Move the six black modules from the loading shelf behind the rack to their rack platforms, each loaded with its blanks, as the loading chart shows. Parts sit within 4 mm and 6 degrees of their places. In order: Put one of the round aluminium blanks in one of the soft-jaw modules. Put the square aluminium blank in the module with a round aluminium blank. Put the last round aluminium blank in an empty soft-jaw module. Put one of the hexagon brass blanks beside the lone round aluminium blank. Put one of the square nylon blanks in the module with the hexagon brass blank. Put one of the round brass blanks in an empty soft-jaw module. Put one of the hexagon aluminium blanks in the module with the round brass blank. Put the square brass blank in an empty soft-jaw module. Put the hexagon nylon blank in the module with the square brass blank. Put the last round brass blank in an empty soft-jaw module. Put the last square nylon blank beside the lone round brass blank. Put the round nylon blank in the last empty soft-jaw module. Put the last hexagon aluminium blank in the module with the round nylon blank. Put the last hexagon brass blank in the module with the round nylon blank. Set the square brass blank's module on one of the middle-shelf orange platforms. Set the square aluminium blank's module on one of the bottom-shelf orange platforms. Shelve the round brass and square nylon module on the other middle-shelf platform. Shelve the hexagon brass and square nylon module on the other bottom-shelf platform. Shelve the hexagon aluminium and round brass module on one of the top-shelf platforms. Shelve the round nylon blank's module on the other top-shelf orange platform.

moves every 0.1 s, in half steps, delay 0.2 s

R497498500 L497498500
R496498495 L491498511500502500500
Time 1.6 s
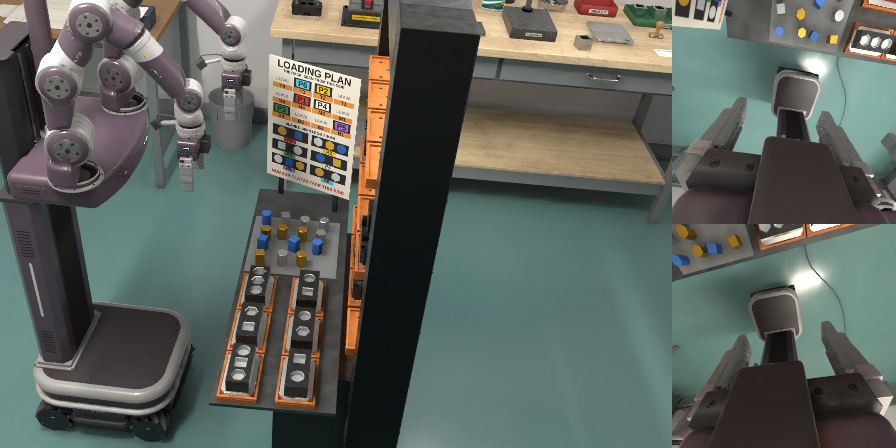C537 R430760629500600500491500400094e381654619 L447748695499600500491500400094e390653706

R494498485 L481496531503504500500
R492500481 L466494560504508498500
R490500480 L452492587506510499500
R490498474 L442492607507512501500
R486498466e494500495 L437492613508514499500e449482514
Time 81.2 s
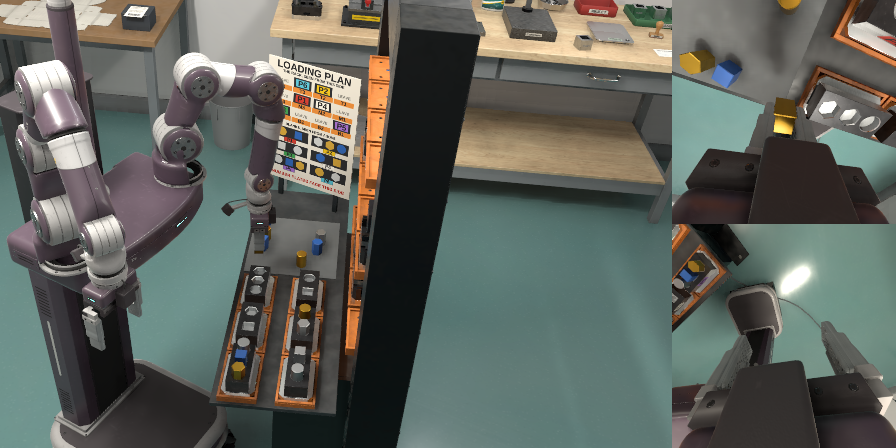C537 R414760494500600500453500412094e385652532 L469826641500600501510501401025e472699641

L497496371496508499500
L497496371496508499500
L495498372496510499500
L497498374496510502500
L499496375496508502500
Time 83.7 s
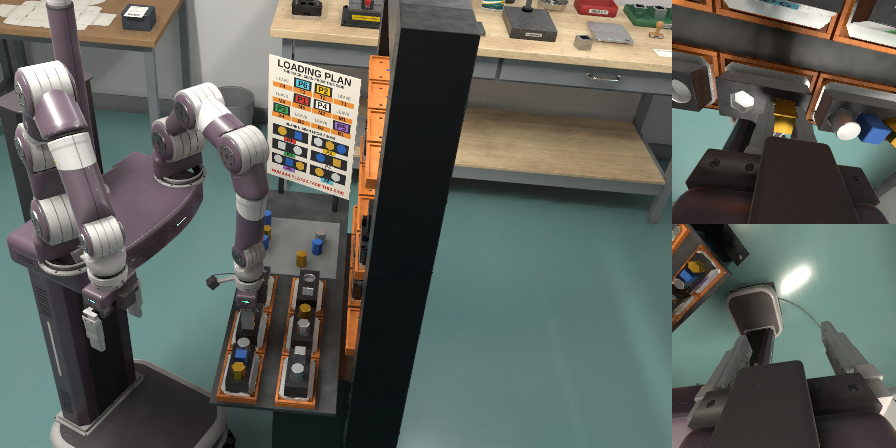C537 R414760494500600500453500412094e385652532 L469833576499600501496500400025e467705578

L499500502
hold
hold
L499500502500500500514
L499500502500500500507
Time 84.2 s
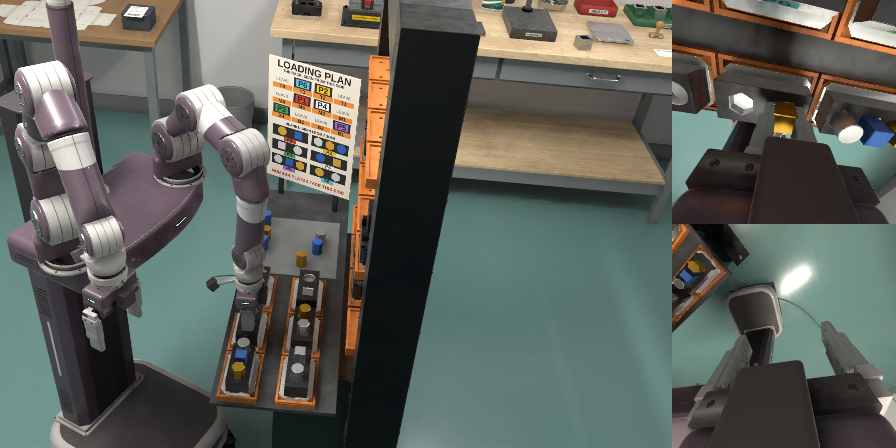C537 R414760494500600500453500412094e385652532 L469834576500600500496500400025e467706577

hold
hold
hold
hold
hold
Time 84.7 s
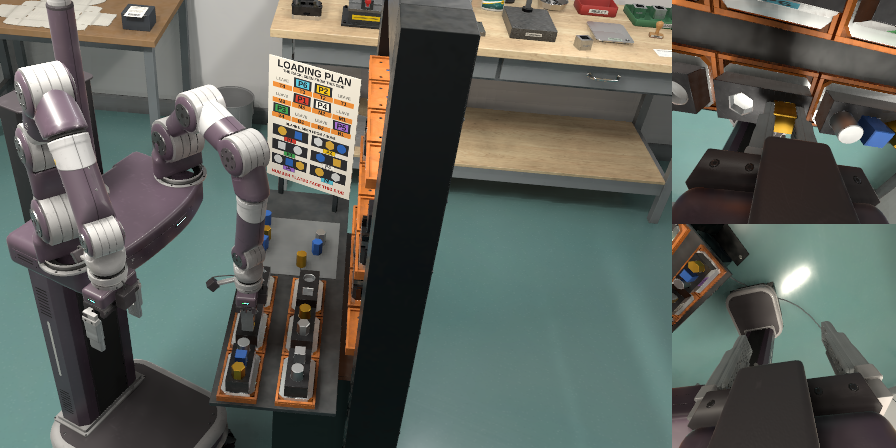C537 R414760494500600500453500412094e385652532 L469834576500600501495501400029e467706577

hold
L499490502
L499470502
L500448503
L503434510
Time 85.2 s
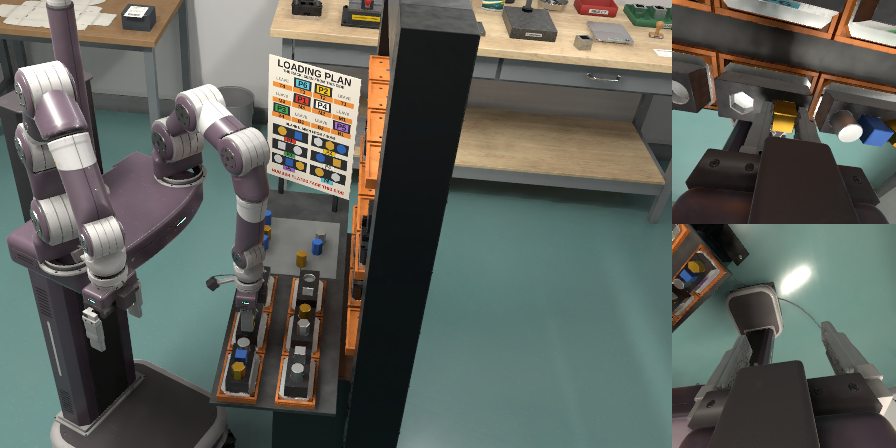C537 R414760494500600500453500412094e385652532 L469831576500600500496500400032e466704578

Re500502500 L509440525502500501505e503442525
L524466554502502501500e528468539
Re500500500 L538490585502504501500e553490559
L548502608500504500500
L551506621500504500500
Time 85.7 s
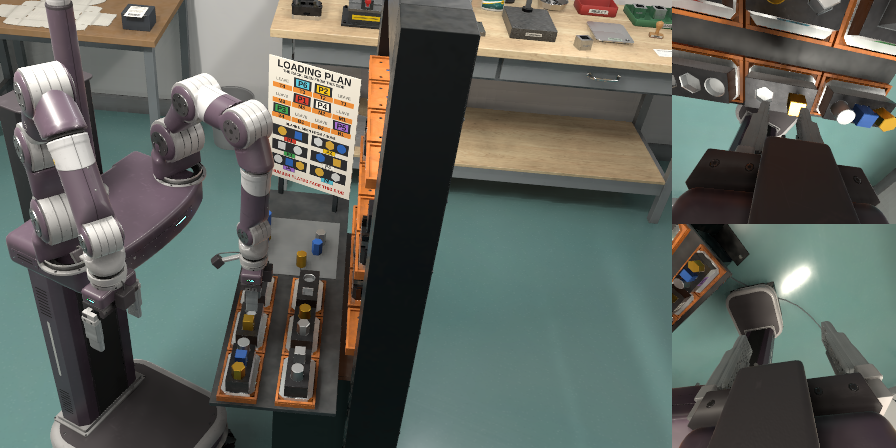C537 R414760494500600501453501412094e385652532 L474820586499600500494500400037e471693588

L553506625501504498500
L553506625
L553504625502504497500
L552506622501504498500
Re500502500 L554506623501504498500e503512606
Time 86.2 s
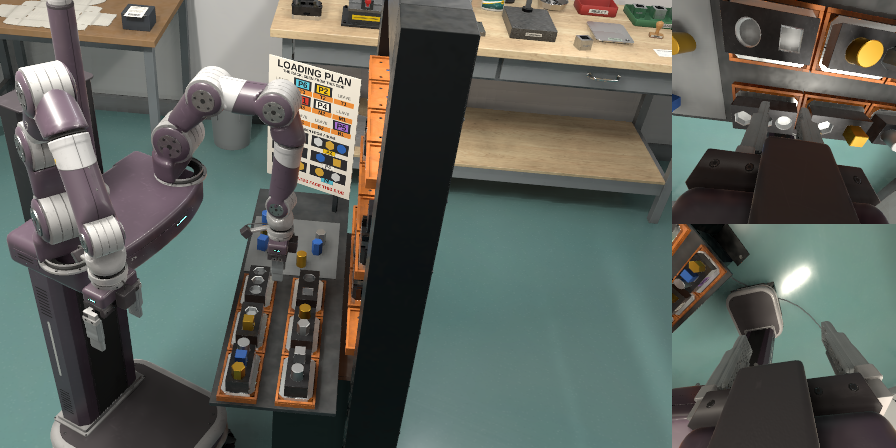C537 R414760494500600501453501412094e385652532 L488821618499600499490499400037e484694618

L551506623501504498500
L554502626500504500500
L557502628501504498500
L554504626503504500500
L547512615503504500500
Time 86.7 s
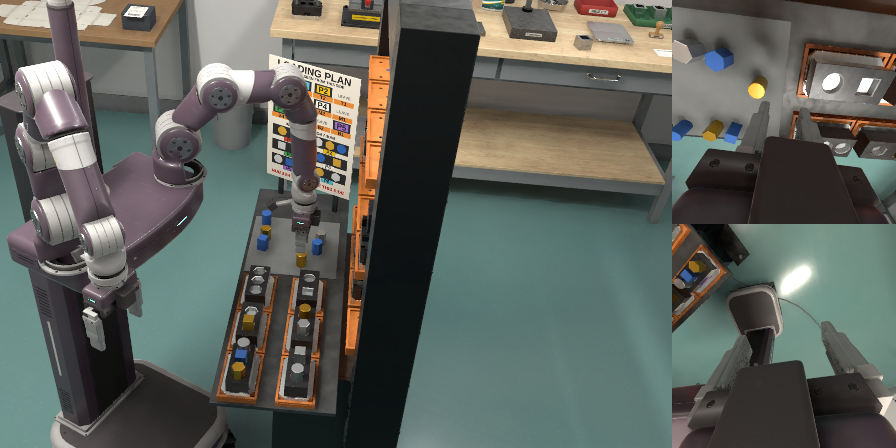C537 R414760494500600500453501412094e385652532 L502823649500600499486499401037e485698645

L537530592
L523548561
L511552529
L503542510
L500522500
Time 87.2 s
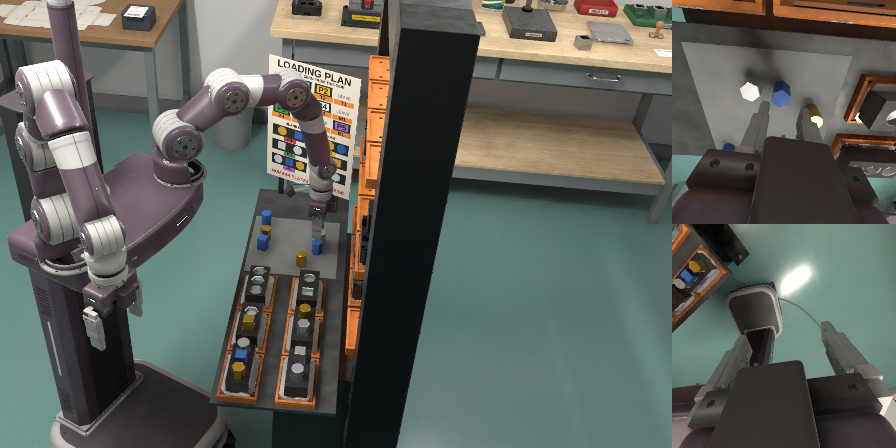C537 R414760494500600500453500412094e385652532 L511833670499600499485499401037e487711658

L498504499
hold
hold
hold
hold
L498498499
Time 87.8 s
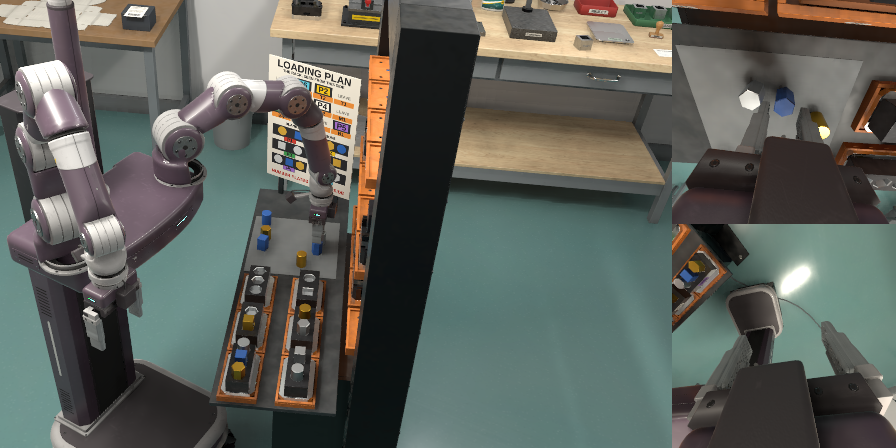C537 R414760494500600500453500412094e385652532 L511836670500600500485500401037e487713658

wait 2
L498518499500502500500
L498536499500504500500
L498544499
L497540500
L497522500
L498504499501500498462
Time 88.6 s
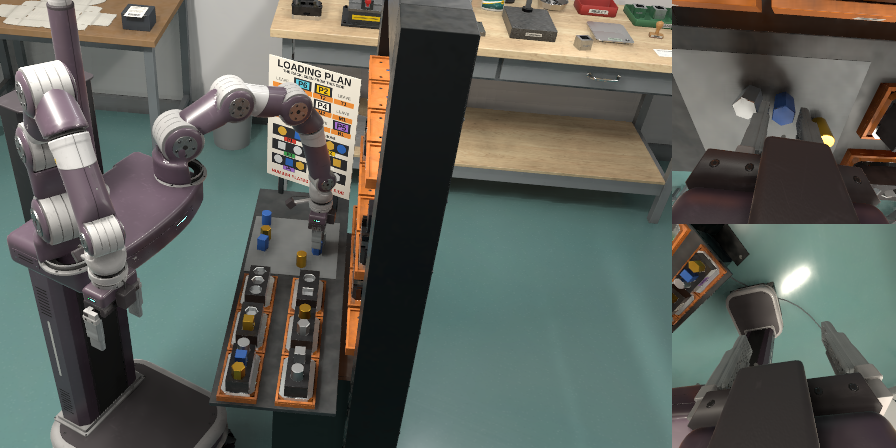C537 R414760494500600500453500412094e385652532 L511843669499600500483499401037e489721658

hold
hold
hold
L497494500
L497474500
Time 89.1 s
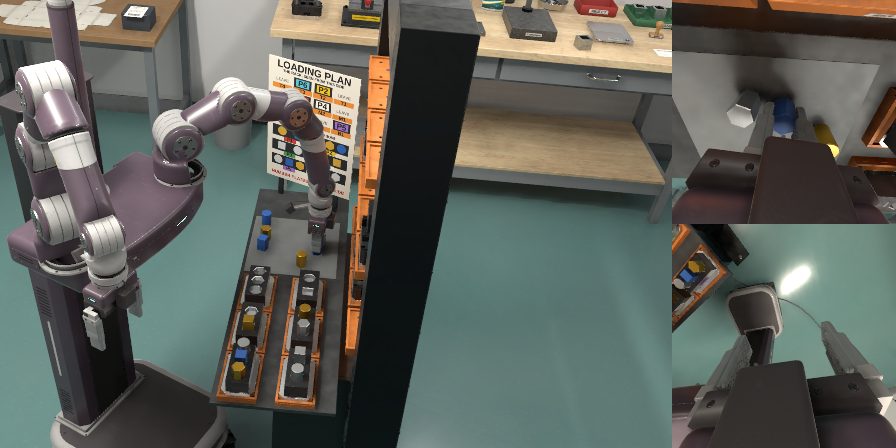C537 R414760494500600500453500412094e385652532 L511845669500600500483500401027e489722658

L498448499
L496426492
L489418481
L474436452499498502500
L457462418499496502500
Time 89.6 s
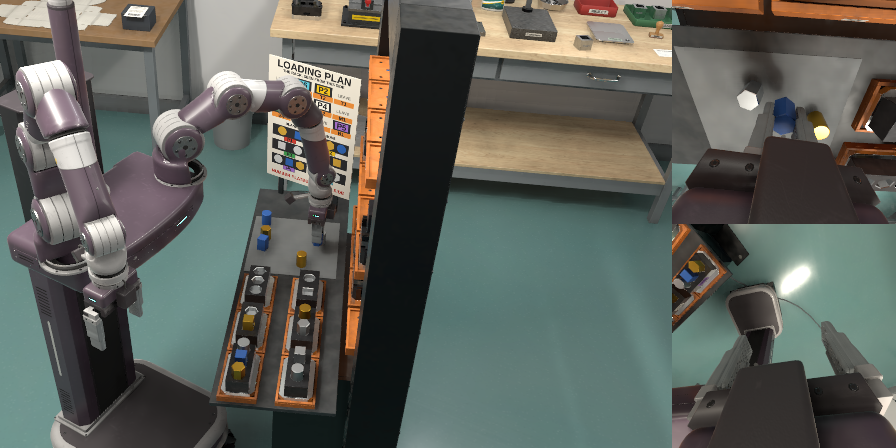C537 R414760494500600500453500412094e385652532 L510831668500600500483501401027e487709656

L444484393499496502500
L437494380499496502500
L433498374497494500500
Re500502500 L431498373497494500500e508488405
L433498374500494500500
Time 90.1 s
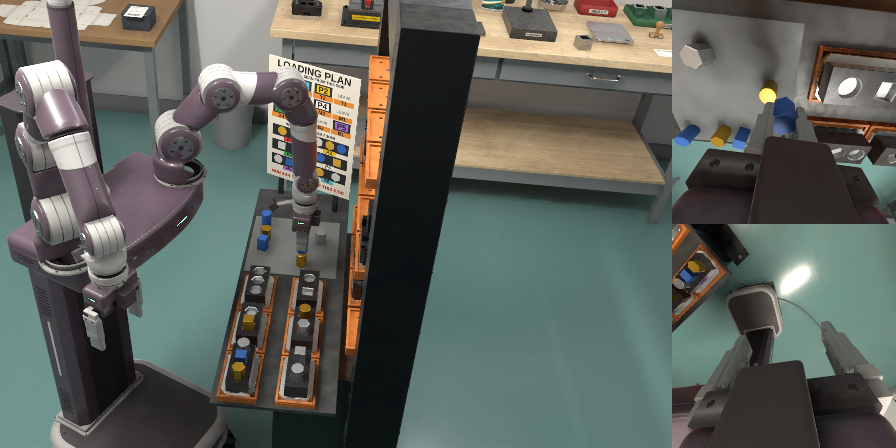C537 R414760494500600500453500412094e385652532 L496826641500600500487500401027e486699639

L436498374500494500500
L435498376497494500500
L432498376
L435498378496496502500
L440500388496496502500
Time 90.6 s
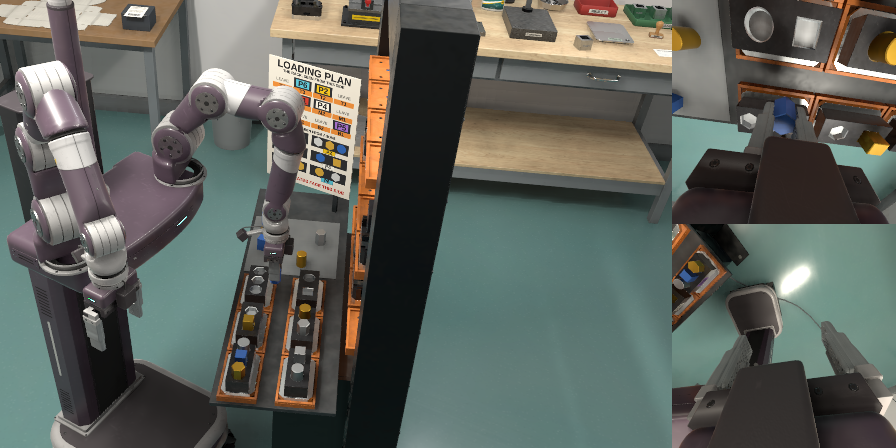C537 R414760494500600500453500412094e385652532 L479826609500600502492502400027e482698606

L454504416496496502500
L469508445
L485506473
L495502491
hold
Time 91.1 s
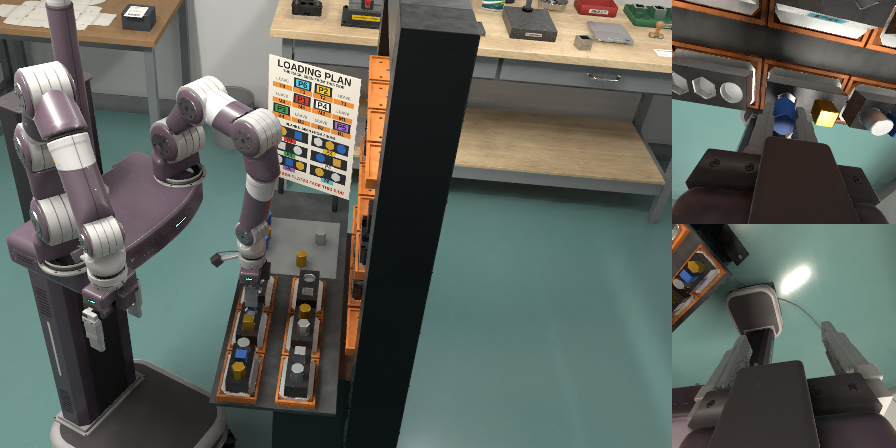C537 R414760494500600500453500412094e385652532 L469827589500600501495501400027e472700587

hold
hold
hold
L500500503
hold
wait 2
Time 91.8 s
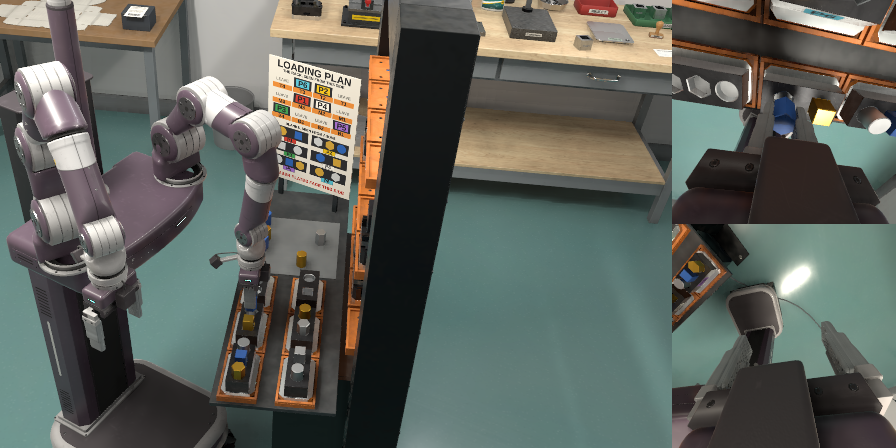C537 R414760494500600500453500412094e385652532 L469827589499600501495500400027e472700587

L499502502
L500506503
L500508503
L500510503498498499500
L499510502
L499510502
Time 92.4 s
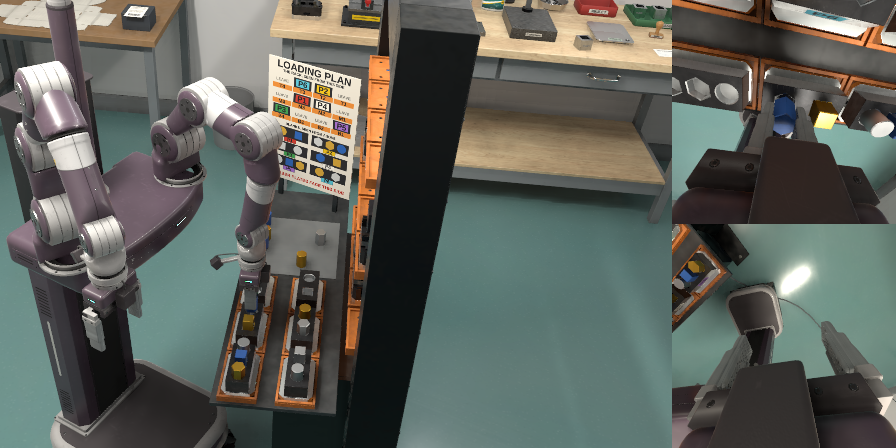C537 R414760494500600500453500412094e385652532 L469829590499600500495500400027e473702587

L500510500
L500510500
L499510502
L499510502
L499506502
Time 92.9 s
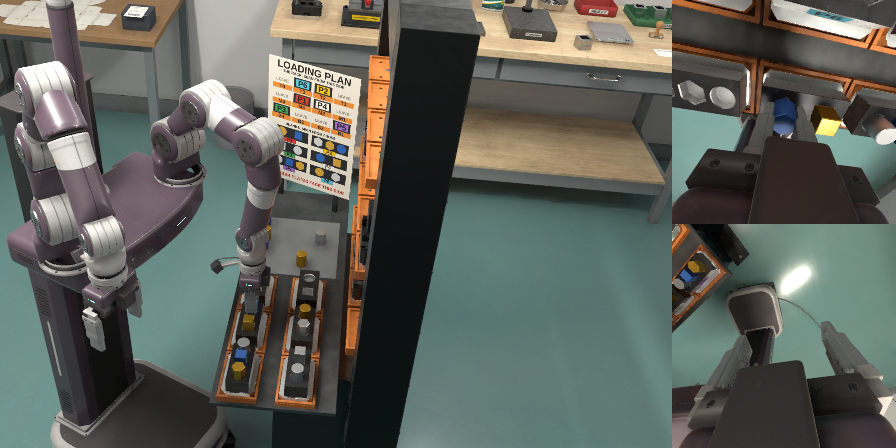C537 R414760494500600500453500412094e385652532 L469832590500600500496500400027e474705586

L499502502
hold
hold
L499500502500500500515
L499498502500500500507
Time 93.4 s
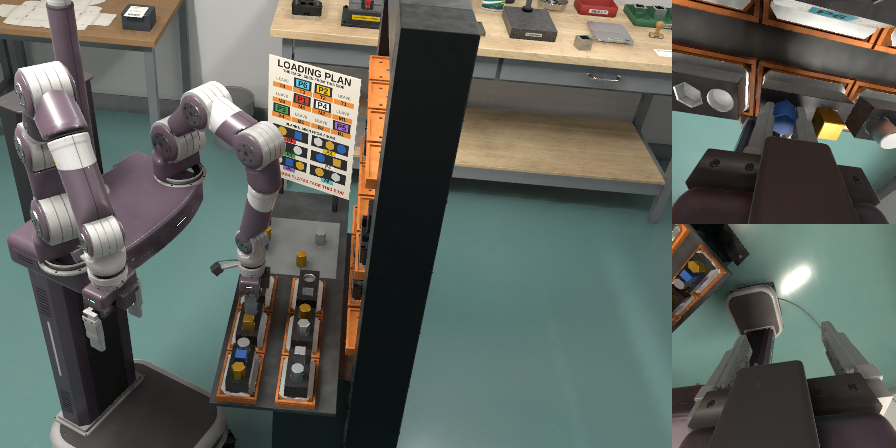C537 R414760494500600500453500412094e385652532 L469833590500600500496500400027e474706586

L500494500
L499476502
L499456502
L501440506
L505436514502500501506
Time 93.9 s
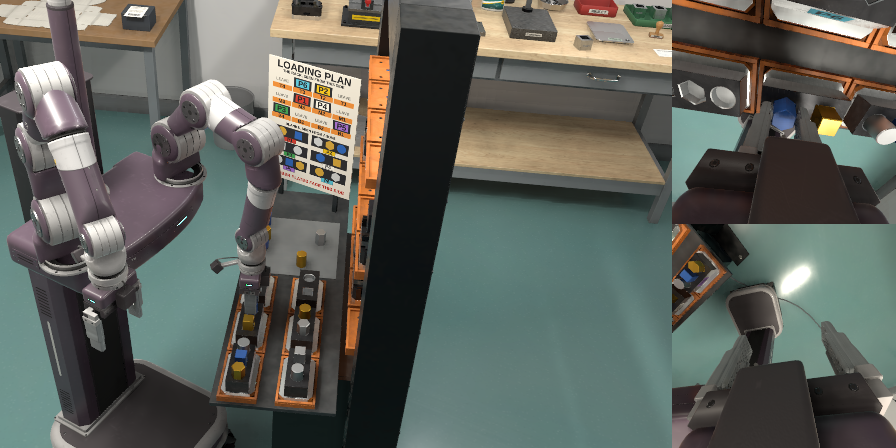C537 R414760494500600500453500412094e385652532 L469829590500600500496500400034e473701587

L516458541
L532486570
L545502598
L551506613501500498500
L553508620
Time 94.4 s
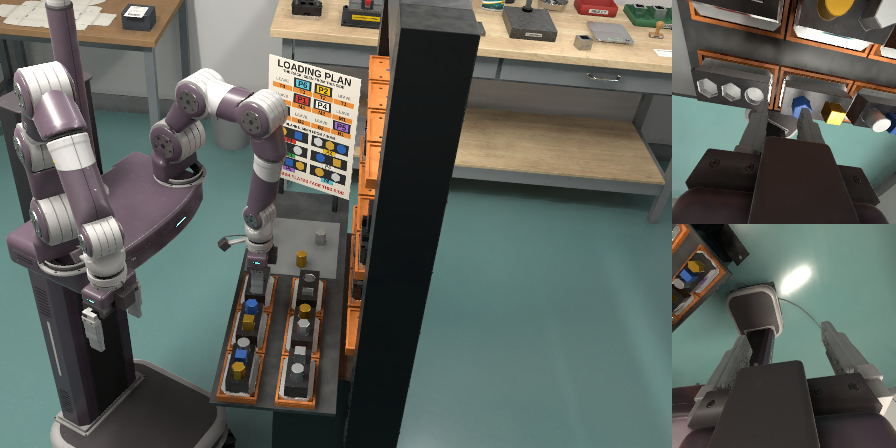C537 R414760494500600501453501412094e385652532 L474820600499600500495500400040e475693597

L552508622
L552508622
L553508620
L555508619
Re498500499 L554510613e493522583
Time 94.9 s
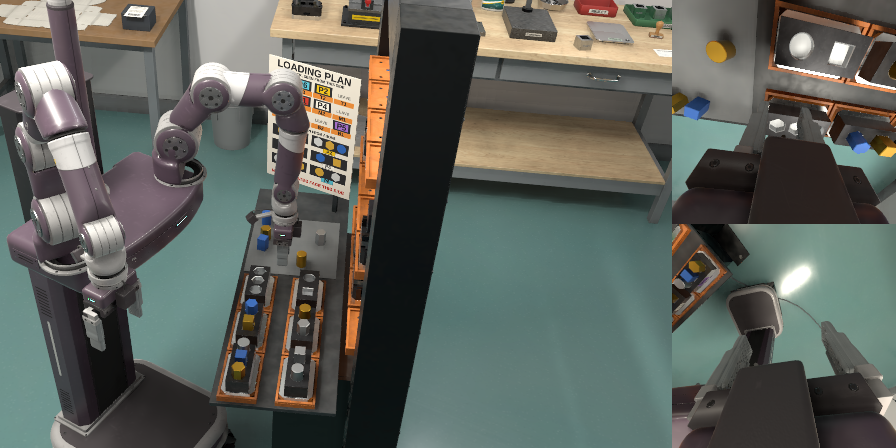C537 R414760494500600500453501412094e385652532 L490823634499600499495499400040e485696634

Re500498500 L543526594e492538565
L530544569
L515552537
L505546514
L499528502
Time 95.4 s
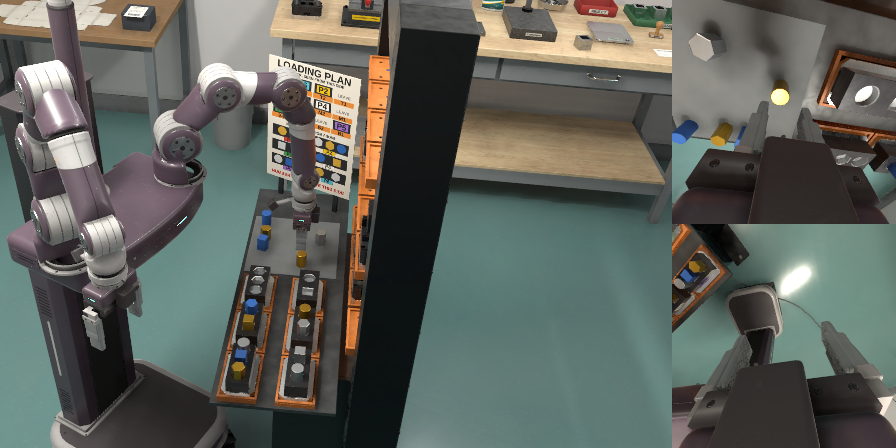C537 R414760494500600500453500412094e385652532 L500832654499600499495499400040e485706649

hold
hold
hold
hold
hold
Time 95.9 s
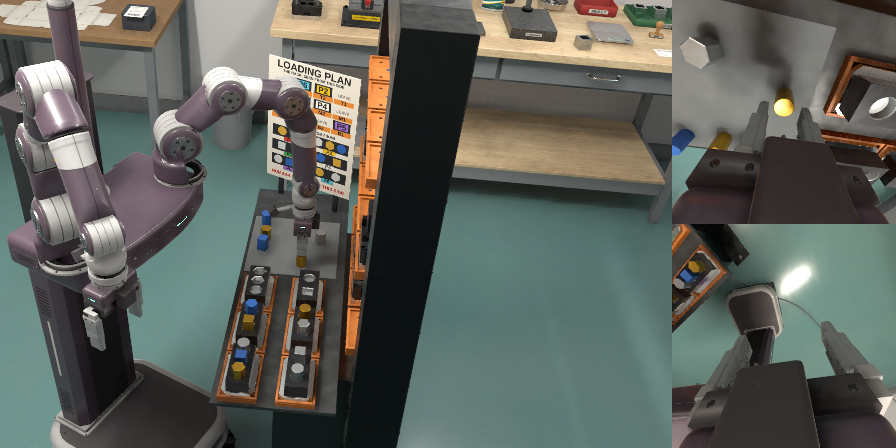C537 R414760494500600500453500412094e385652532 L500835655500600500495500400040e486709650

L500518500
L500538500
L500544500
L499538502
L497522500
L497506498500500500460
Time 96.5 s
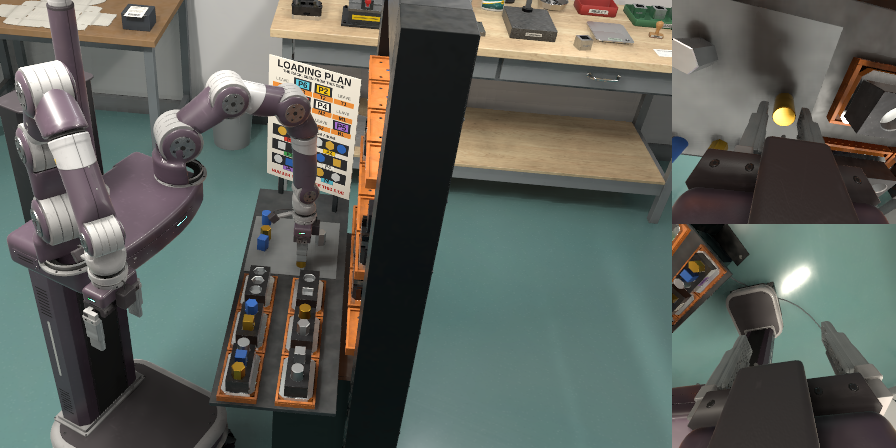C537 R414760494500600500453500412094e385652532 L500842655499600500495500400040e488716650

L498496499
hold
hold
L498494499
L498474499
L498448499
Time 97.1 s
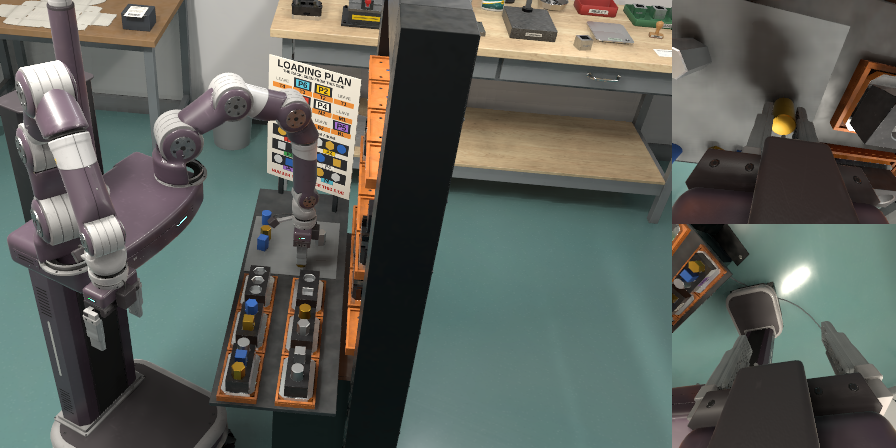C537 R414760494500600500453500412094e385652532 L500845655499600500495500400029e488719650

L499424494
L501414483
L509432449
L516460414
L522482388
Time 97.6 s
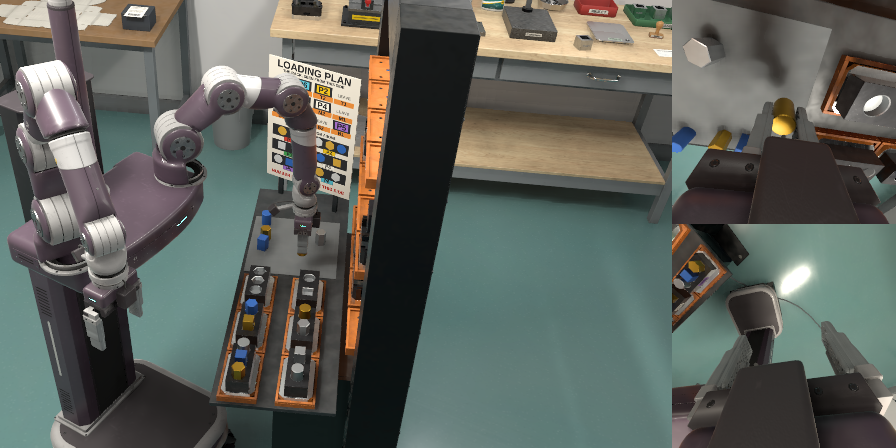C537 R414760494500600500453500412094e385652532 L500831653500600500496500400029e486705648

L522492383
L517500407
L511504437
L505504468
hold
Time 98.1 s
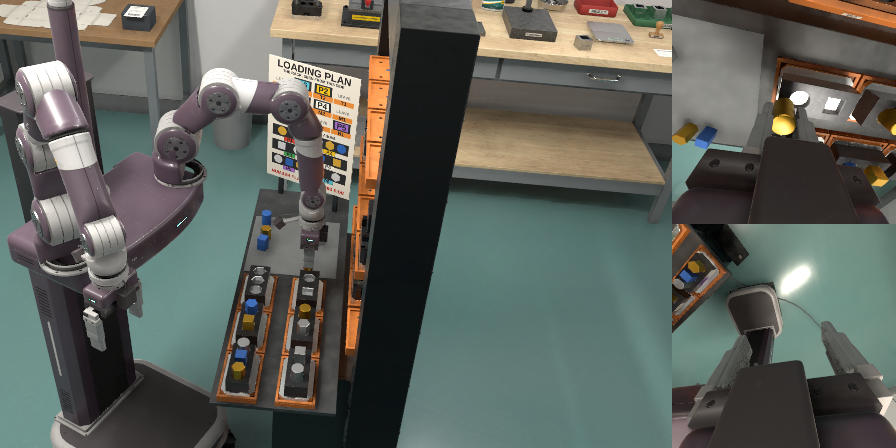C537 R415760494500600500453500412094e385652532 L505827627499600501495501400029e488702626

hold
hold
hold
L498502499
L498506499
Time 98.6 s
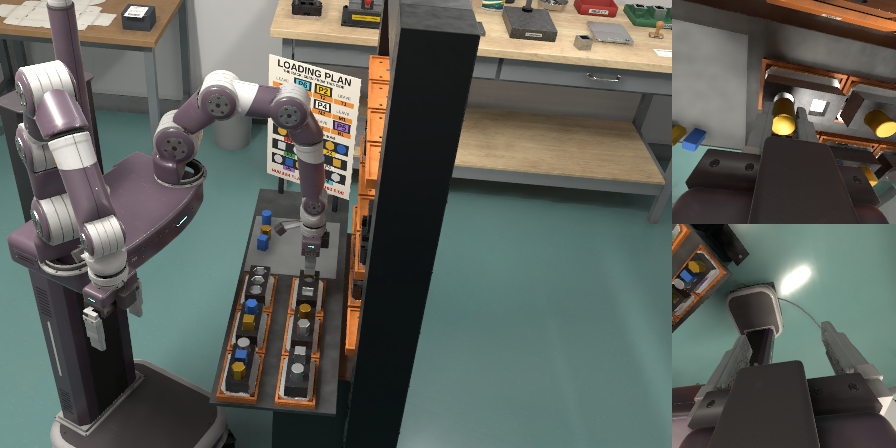C537 R414760494500600500453500412094e385652532 L506827625499600500495500400029e489702625

L498508499
L500508500
L497508500
L497508500
L497508500501500498500
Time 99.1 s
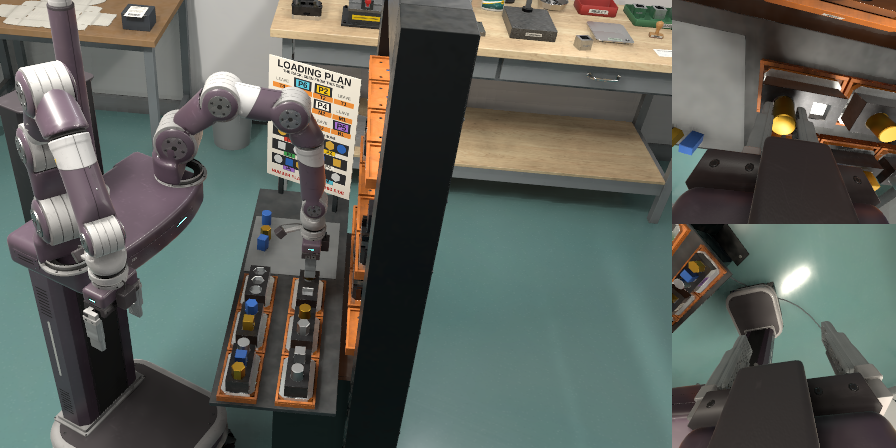C537 R414760494500600500453500412094e385652532 L506830624499600500495500400029e490705625

L499508502
L499508502
L500508500
L498504499
hold
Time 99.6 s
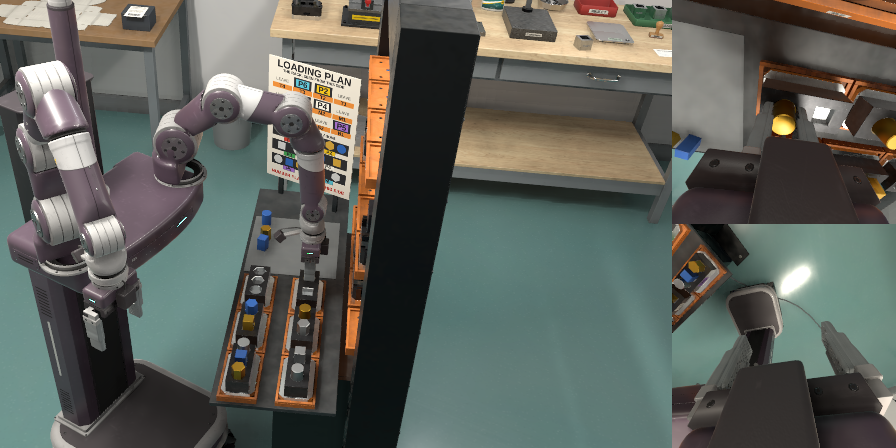C537 R414760494500600500453500412094e385652532 L506834624500600501495501400029e490708624

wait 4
L497496500
hold
hold
L497496500500500500514
L497498500500500500507
hold
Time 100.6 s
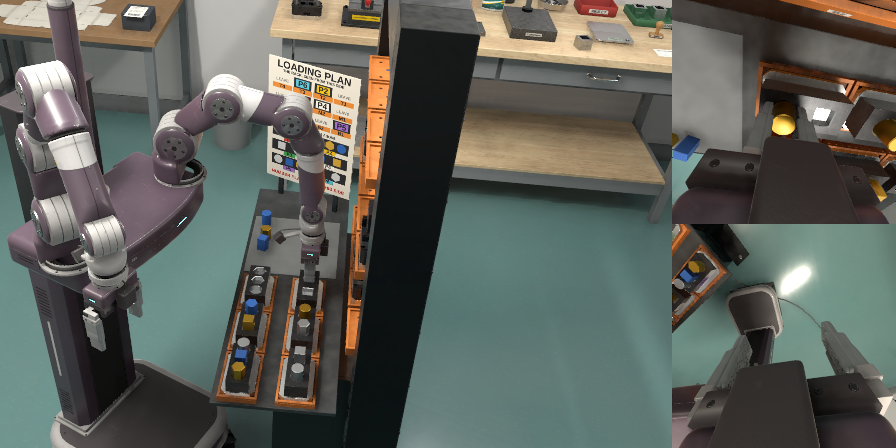C537 R414760494500600500453500412094e385652532 L506834624500600501495501400029e490708624

hold
hold
L500484500
L499462502
L496442502
L492432507500496500500
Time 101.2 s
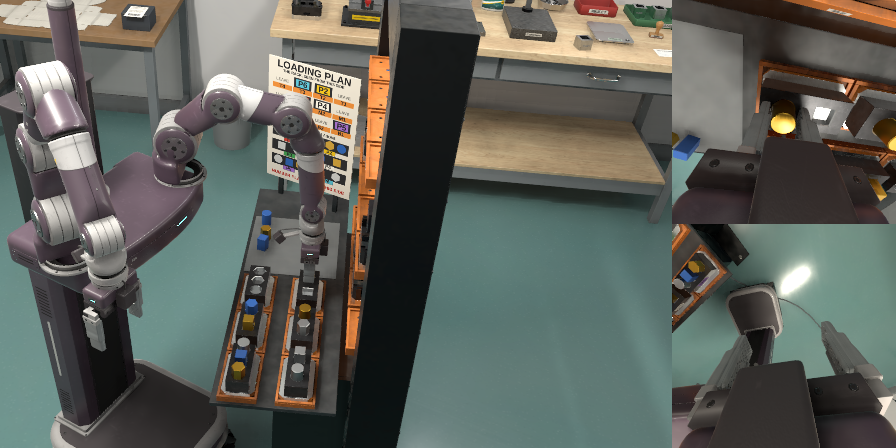C537 R414760494500600500453500412094e385652532 L506833624500600501495501400036e490707624

L478448526499480502500
L458476554499458502500
L440498580500440500500
L429506594500428500500
Re500502500 L421510601500422500500e485502595
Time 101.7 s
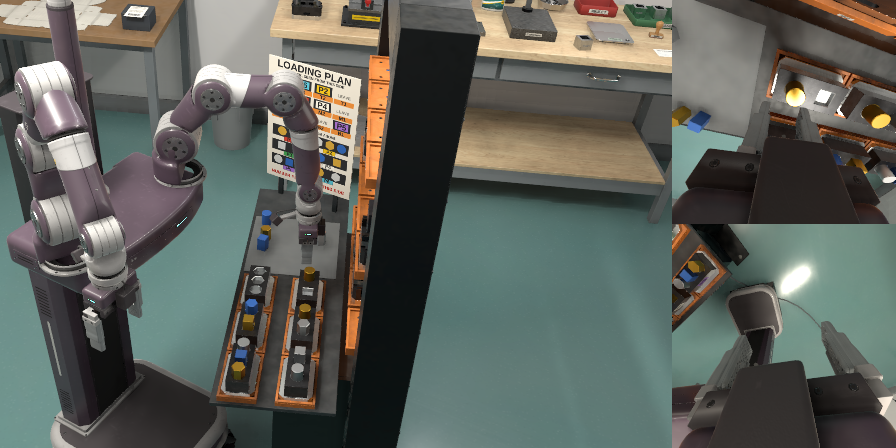C537 R414760494500600500453500412094e385652532 L500820632500600500516500401036e484694633

L419510604500420500500e477504604
Re500500500 L419510604500420500500e464506609
L419510601500422500500
L428522589502430501500
L444542568502446501500
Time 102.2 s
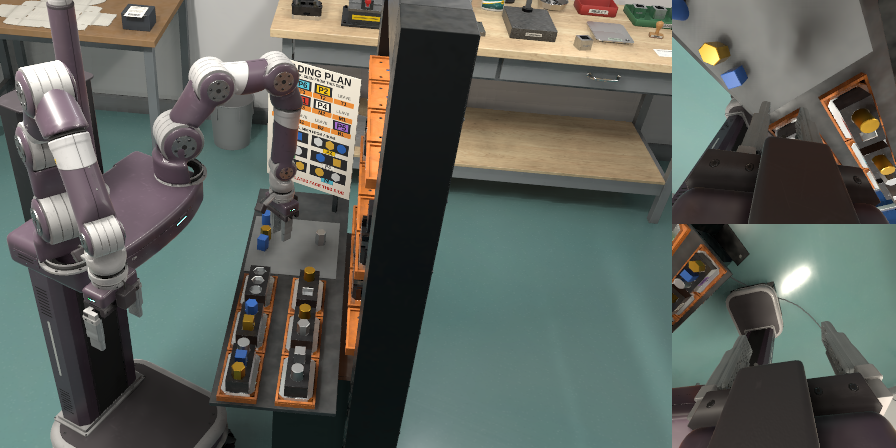C537 R414760494500600500453501412094e385652532 L482822656500600500572499431036e478695654

L466552540502468501500
L485552516502486501500
L498536503
L498516499
hold
